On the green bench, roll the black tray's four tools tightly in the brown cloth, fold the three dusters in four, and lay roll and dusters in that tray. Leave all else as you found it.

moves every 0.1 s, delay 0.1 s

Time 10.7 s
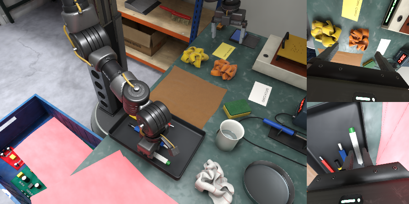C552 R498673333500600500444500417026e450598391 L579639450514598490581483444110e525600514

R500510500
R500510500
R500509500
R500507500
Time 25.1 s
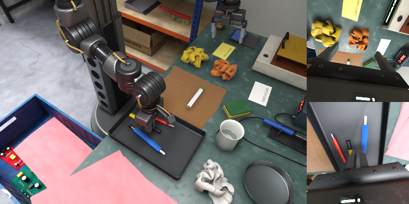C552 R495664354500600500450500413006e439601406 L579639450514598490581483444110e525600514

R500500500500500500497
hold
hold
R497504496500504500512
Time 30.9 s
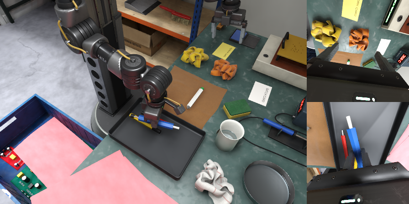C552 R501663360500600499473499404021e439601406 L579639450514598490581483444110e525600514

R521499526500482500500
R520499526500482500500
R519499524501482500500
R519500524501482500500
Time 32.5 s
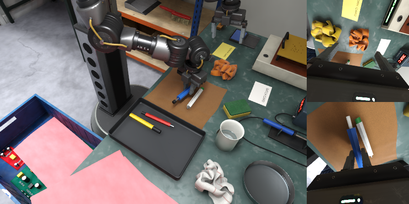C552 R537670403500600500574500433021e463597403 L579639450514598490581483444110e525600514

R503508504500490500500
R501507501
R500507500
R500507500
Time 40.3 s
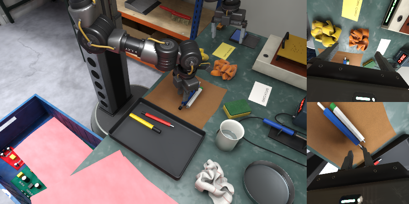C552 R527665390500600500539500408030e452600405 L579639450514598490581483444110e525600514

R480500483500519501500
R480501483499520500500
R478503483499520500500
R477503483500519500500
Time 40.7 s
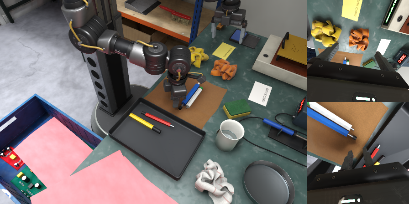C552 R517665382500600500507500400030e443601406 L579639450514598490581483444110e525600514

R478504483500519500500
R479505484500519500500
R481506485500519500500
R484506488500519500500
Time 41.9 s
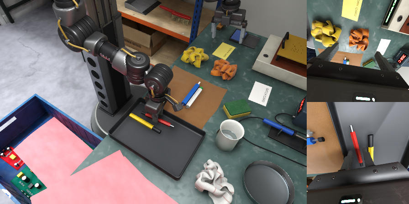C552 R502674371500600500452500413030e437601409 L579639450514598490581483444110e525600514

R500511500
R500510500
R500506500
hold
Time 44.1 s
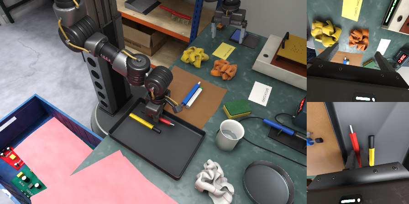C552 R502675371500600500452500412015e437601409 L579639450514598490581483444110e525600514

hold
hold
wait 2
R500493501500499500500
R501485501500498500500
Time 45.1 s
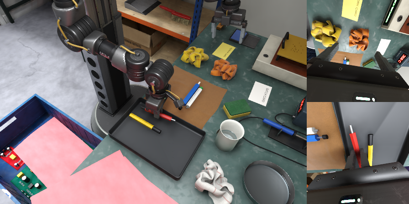C552 R503667372500600500455500410015e436601409 L579639450514598490581483444110e525600514

R506494503500490500500
R509496506500485500500
R513497508500482500500
R517497509500481500500
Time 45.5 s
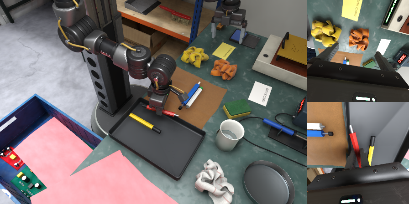C552 R506665373500600500468500405015e437601409 L579639450514598490581483444110e525600514

R522497511501481500500
R525498513501482500500
R526498513500482500500
R526498514500481500500
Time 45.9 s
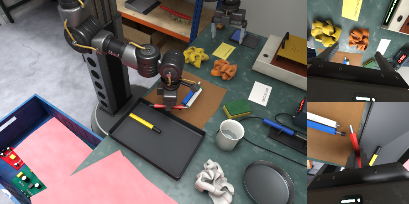C552 R516664378500600500499500400015e445601406 L579639450514598490581483444110e525600514

R525499513500481500500
R525499513500481500500
R523500513500482500500
R524502514501482499500
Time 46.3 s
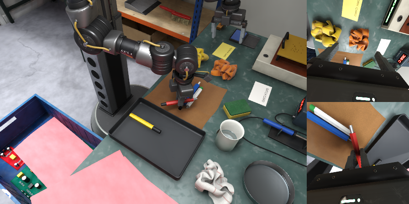C552 R527663384499600499527500404015e454599403 L579639450514598490581483444110e525600514

R526505515501482499500
R528506515500481500500
R528507515500481500500
R527509515500482500500
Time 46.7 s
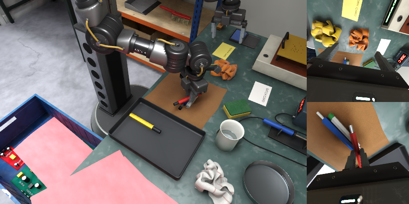C552 R538666390499600500552500415015e465596400 L579639450514598490581483444110e525600514

R524509514500482499500
R520509511500482499500
R514509509501481500500
R509509506501483500500
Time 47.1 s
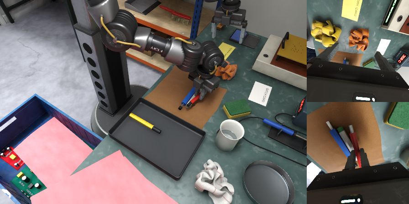C552 R548670395500600500574500432015e476591398 L579639450514598490581483444110e525600514

R504508502500490500500
R501508500500496500500
R500508500
R500508500
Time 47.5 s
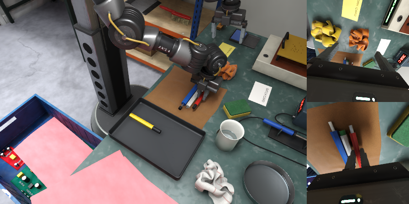C552 R549674396499600500582501443015e480589397 L579639450514598490581483444110e525600514

R500507500
R500508500
R500508500
R499508500
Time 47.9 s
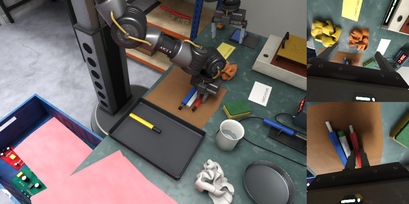C552 R550677396500600500582501443015e482588396 L579639450514598490581483444110e525600514

hold
R500501500
hold
hold
R501500500500500500510
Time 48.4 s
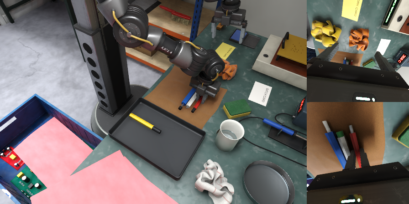C552 R549679396500600500582500443015e482587396 L579639450514598490581483444110e525600514

R502500500500500500505
hold
hold
hold
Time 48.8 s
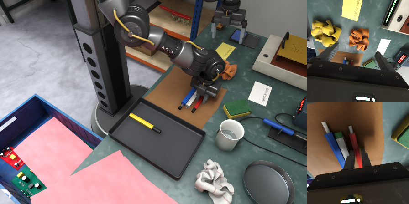C552 R550679396500600500582500443020e483587396 L579639450514598490581483444110e525600514

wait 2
R499493499
R499486499
R500484500
R499486500
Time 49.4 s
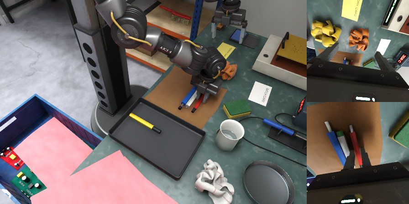C552 R550674396500600500582500443020e480589396 L579639450514598490581483444110e525600514

R499488499
R499490499500501500503
R497492498500507500500
R493493496500514500504
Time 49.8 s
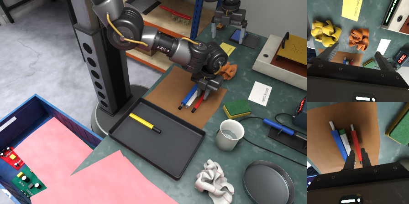C552 R549670395500600500579500439021e477590397 L579639450514598490581483444110e525600514

R488494493500517500500
R483494491500518500500
R478494488500518500500
R474495486500517500504
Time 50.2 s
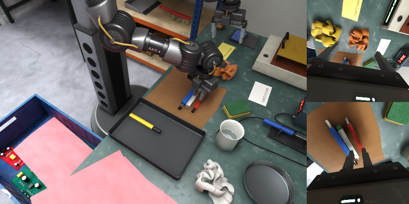C552 R542667392500600500561500421024e468595399 L579639450514598490581483444110e525600514

R472496485499517500500
R471496485499518500500
R470497484500518500500
R470498484500517501504
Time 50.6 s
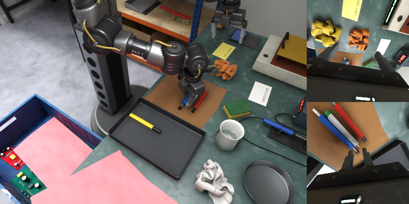C552 R531665386500600500541500409028e458598401 L579639450514598490581483444110e525600514

R472498486500517501500
R473499486500518500500
R474500487500517500500
R473501487500517500500
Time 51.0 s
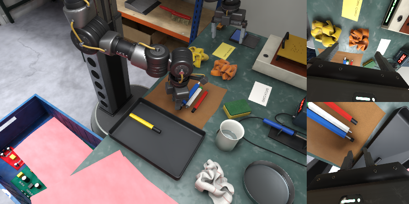C552 R518665379500600500513500401032e446601405 L579639450514598490581483444110e525600514

R472502487500517500500
R471503487500517500500
R471503487499517501500
R471504487499517501500
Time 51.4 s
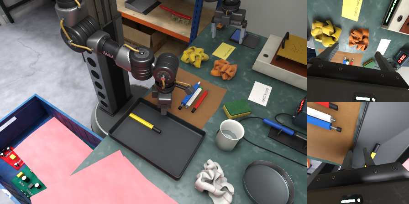C552 R507665375500600500490500400032e439601408 L579639450514598490581483444110e525600514

R472504487500517500500
R473505488500517500500
R478505490500517500500
R482505492500517500500
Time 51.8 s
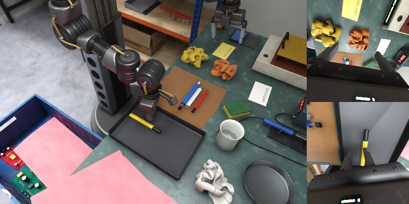C552 R495667369500600500466500406032e432601412 L579639450514598490581483444110e525600514

R487506495500517500500
R491506496499516500500
R496506498499510501500
R498507500
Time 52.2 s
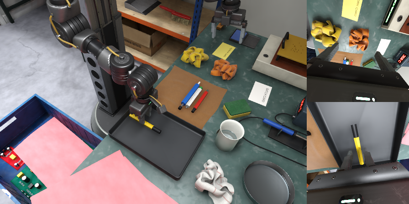C552 R490670367500600500443500418032e429601414 L579639450514598490581483444110e525600514

R500508500
R500509500
R500510500
R500511500
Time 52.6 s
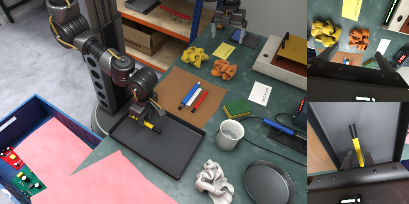C552 R490674367499600500443499418032e429601413 L579639450514598490581483444110e525600514

R500511500
R500511500
R500507500
hold
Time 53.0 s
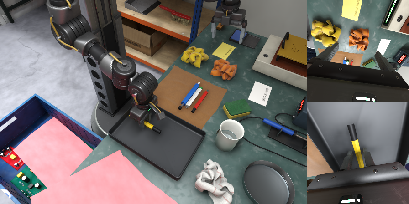C552 R490678367499600500443499418032e430601412 L579639450514598490581483444110e525600514

hold
R500500500500500499495
hold
hold
R500499500500500500495
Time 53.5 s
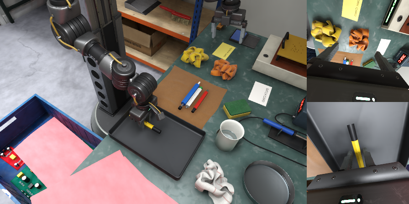C552 R490679367500600499443500418027e430601412 L579639450514598490581483444110e525600514

hold
R500500500500500500495
hold
R500500500500500500495
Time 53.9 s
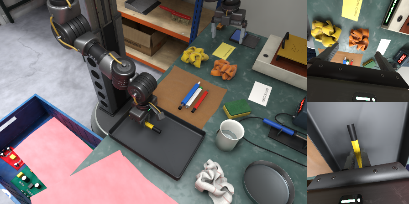C552 R490678367500600499443500418018e430601412 L579639450514598490581483444110e525600514

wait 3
R500500500500500500495
hold
hold
R500497500
R500495500
R500493500
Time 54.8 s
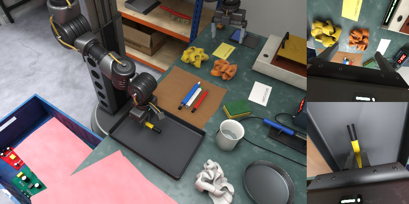C552 R490678367500600500443500418017e430601412 L579639450514598490581483444110e525600514

R500492500
R500492500
R500494500
hold
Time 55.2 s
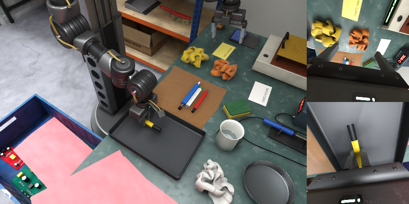C552 R490675367500600499443500418017e429601413 L579639450514598490581483444110e525600514

hold
hold
R501492501500499500500
R501485501500498500500
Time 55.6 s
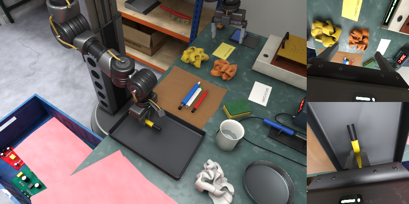C552 R490673367500600499444500417017e429601413 L579639450514598490581483444110e525600514

R502483501500497500500
R502485502
R503487502501498501500
R503490502501496501500
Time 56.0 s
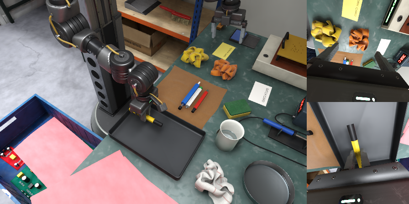C552 R491667368500600500446500416017e429601414 L579639450514598490581483444110e525600514

R505493503500491500500
R508495505500486500500
R512496508500484500500
R515497510500484500500
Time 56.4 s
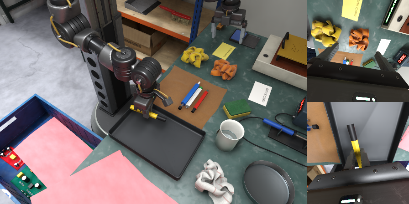C552 R493664369500600500460500408017e430601414 L579639450514598490581483444110e525600514

R519497512500483500500
R520497513500483500500
R522497515500483500500
R523498516501483500500
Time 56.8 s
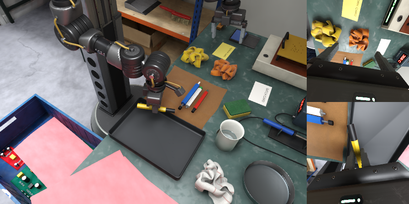C552 R503663376499600499487499401017e434601410 L579639450514598490581483444110e525600514

R524498517501484500500
R524498516500484499500
R523499516500484499500
R522500515500483500500
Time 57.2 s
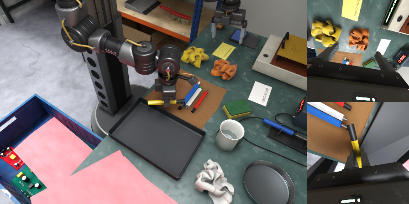C552 R513662382500600500512500401017e441601408 L579639450514598490581483444110e525600514

R521500515500483500500
R521501515501483500500
R524502517501483500500
R525503518500484500500
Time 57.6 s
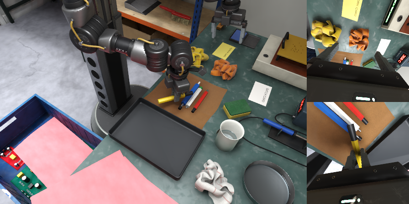C552 R523663389499600500536500407017e449600406 L579639450514598490581483444110e525600514

R525504518500484499500
R525504518500483499500
R523505517500483500500
R522505516500484500500
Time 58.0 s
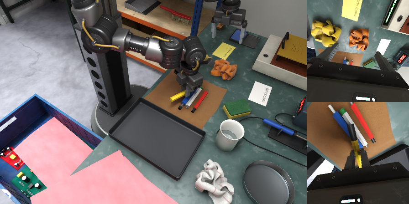C552 R532664396500600499556500417017e456599404 L579639450514598490581483444110e525600514

R519506514501484500500
R516506511501483500500
R511506508500483500500
R507506505500485500500
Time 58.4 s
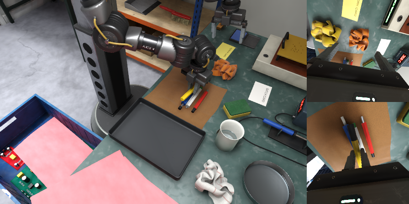C552 R541668401499600500577500436017e467595401 L579639450514598490581483444110e525600514

R503507502500491499500
R501507501
R500508500
R500509500500500500500
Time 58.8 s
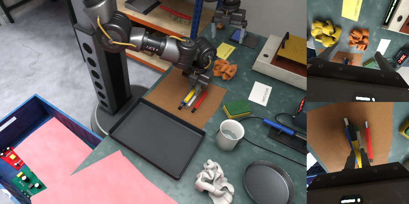C552 R542670402500600500582500442017e468595400 L579639450514598490581483444110e525600514

R500509499
R500509500
hold
hold
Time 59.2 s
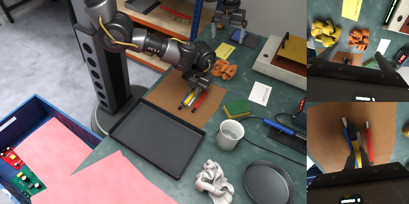C552 R542674402500600500582500442017e470594399 L579639450514598490581483444110e525600514

hold
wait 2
R500500500500500500510
R500500500500500500505
hold
